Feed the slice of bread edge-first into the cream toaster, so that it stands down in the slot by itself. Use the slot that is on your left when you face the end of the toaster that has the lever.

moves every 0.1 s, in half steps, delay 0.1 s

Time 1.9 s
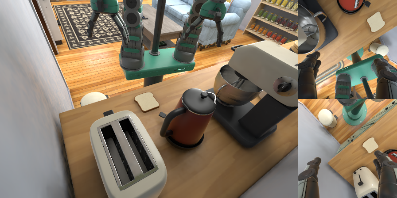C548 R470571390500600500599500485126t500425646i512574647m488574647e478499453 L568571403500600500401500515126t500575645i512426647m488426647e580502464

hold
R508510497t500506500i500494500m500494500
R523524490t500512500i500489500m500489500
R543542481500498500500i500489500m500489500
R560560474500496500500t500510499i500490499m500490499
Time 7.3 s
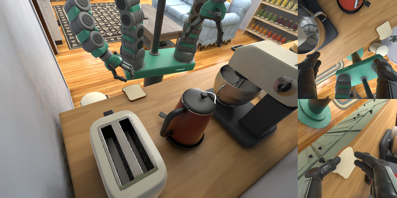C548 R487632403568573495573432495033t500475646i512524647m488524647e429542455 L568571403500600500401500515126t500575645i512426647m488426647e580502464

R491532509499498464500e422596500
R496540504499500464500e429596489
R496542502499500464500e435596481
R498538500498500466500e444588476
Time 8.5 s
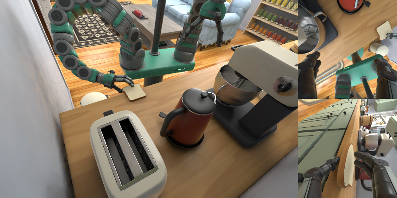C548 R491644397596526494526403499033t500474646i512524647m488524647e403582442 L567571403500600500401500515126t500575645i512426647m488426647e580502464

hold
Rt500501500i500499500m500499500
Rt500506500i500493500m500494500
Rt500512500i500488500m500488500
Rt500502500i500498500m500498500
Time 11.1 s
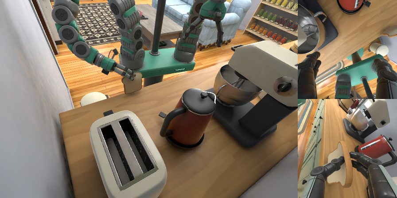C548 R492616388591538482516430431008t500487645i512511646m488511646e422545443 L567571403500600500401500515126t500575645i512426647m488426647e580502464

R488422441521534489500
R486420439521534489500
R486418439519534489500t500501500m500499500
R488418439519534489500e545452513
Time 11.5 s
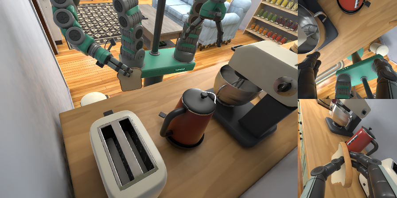C548 R489600375587537467495441419007t500487645i512511646m488511646e430535446 L567571403500600500401500515126t500575645i512426647m488426647e580502464

R488420441521534489500
R486420439521534491500t500502500i500499500
R489420437519536491500
R493426435519536491500t500501500
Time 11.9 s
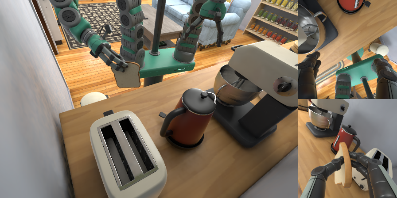C548 R487583362579539453472455415006t500488645i512511646m488511646e440524448 L567571403500600500401500515126t500575645i512426647m488426647e580502464

R497436430519536489500
R502444420519536491500
R508456412519536491500
R517468407519534491500e568480451
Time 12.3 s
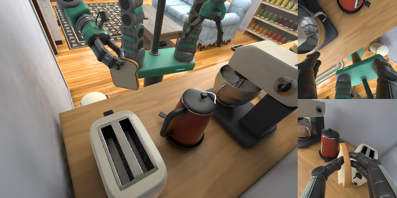C548 R486569346569542441449470419006t500488645i512511646m488511646e452516445 L567571403500600500401500515126t500575645i512426647m488426647e580502464

R523482401519534491500
R528492394519536491500
R534502392517536491500
R536506392517534493500
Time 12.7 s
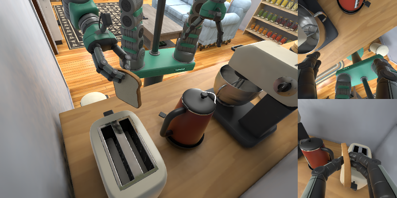C548 R491566325557548433430486430006t500488645i512511646m488511646e466513432 L567571403500600500401500515126t500575645i512426647m488426647e580502464

R536506394516532495500
R536508396515532493500m500500501
R528504412510528495500
R521506433508520497500
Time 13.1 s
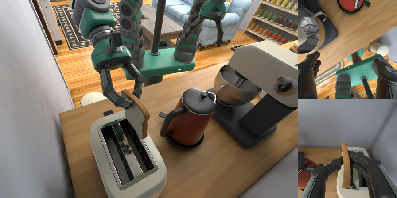C548 R499567303544554429416497446006t500488645i512511646m488511646e480515415 L567571403500600500401500515126t500575645i512426647m488426647e580502464

R511506461504512498500
R503504484500506498500
hold
hold
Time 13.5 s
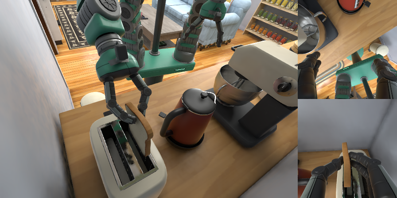C548 R501568296540556428412501452006t500488645i512511646m488511647e486518408 L567571403500600500401500515126t500575645i512426647m488426647e580502464

hold
hold
hold
hold
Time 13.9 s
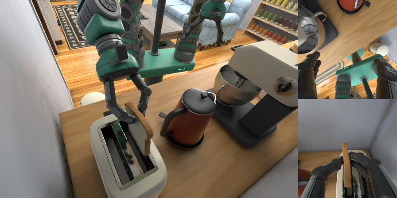C548 R501568296540556427412500452006t500488645i512511646m488511647e486518408 L567571403500600500401500515126t500575645i512426647m488426647e580502464

hold
hold
hold
R498514498500502500500e510506499
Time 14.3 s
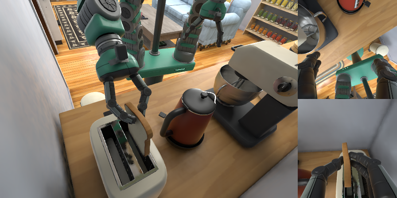C548 R501568296540556427412500452006t500488645i512511646m488511647e486518408 L567571403500600500401500515126t500575645i512426647m488426647e580502464

R498530498500504500500
R500538498
R500538500
R498544500
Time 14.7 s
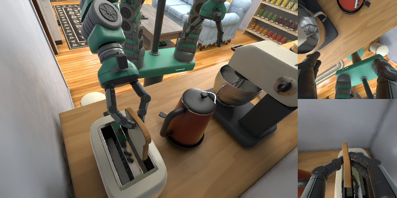C548 R501574296539556427412500453006t500488645i512511646m488511647e487520407 L567571403500600500401500515126t500575645i512426647m488426647e580502464

R500548500
R498552498
R498554498
R498550500
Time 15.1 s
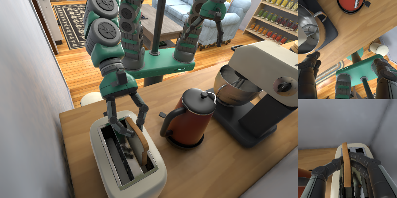C548 R500585295539556427411500453006t500488645i512511646m488511647e484523405 L567571403500600500401500515126t500575645i512426647m488426647e580502464

R500540500
R498522500
R498508500
hold
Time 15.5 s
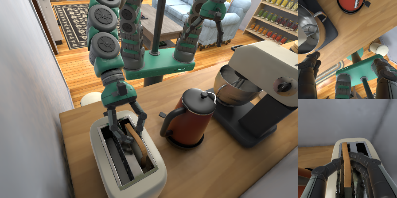C548 R500590295539556427412500453006t500488645i512511646m488511647e482525404 L567571403500600500401500515126t500575645i512426647m488426647e580502464

R500502500
hold
Rt500497500i500503500m500502500
Rt500492500i500508500m500508500
Rt500489500i500512500m500511500
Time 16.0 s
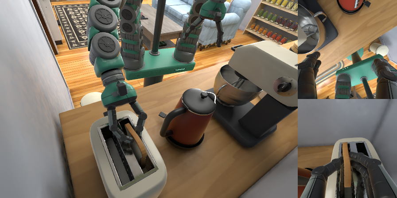C548 R500591295539556427411500453008t500486645i512512646m488512647e482525404 L567571403500600500401500515126t500575645i512426647m488426647e580502464

Rt500491500m500510500
hold
hold
hold
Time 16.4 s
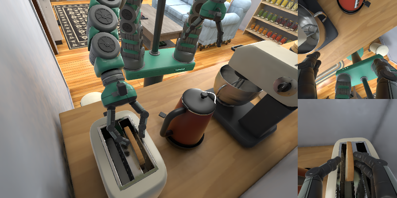C548 R500591295539556427411500454029t500476645i512522646m488522647e482525403 L567571403500600500401500515126t500575645i512426647m488426647e580502464

R498498502t500497500i500503500m500503500
R493486510t500492500i500508500m500508500
R488472521t500487500i500513500m500513500
R481454537t500487500i500513500m500513500e507474541
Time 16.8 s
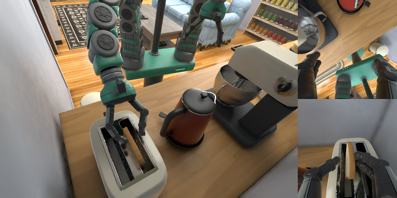C548 R499589297539556427411500454038t500472645i512527647m488527647e482525404 L567571403500600500401500515126t500575645i512426647m488426647e580502464

R477442546
R474438550
R474442548
R479452539
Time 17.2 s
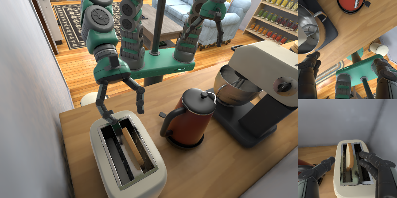C548 R494577306538556426411500454059t500461645i512537647m488537647e483518414 L568571403500600500401500515126t500575645i512426647m488426647e580502464

R488466527
R493484514
hold
R500500500
